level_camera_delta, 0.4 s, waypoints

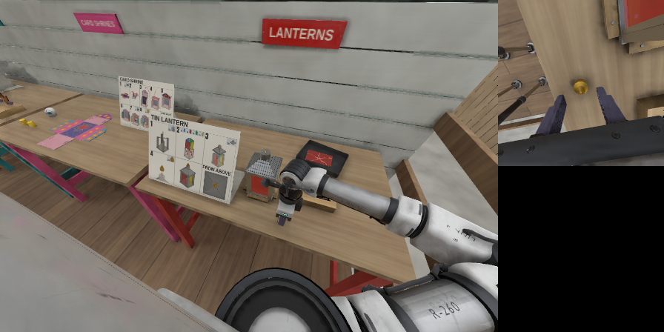R 124 552 296, 0 100 1, 35 -1 94, 50. Base. Camera 1406, 0 71 70, 100 0 0

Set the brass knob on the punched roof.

R500540500500500500500 B500500500
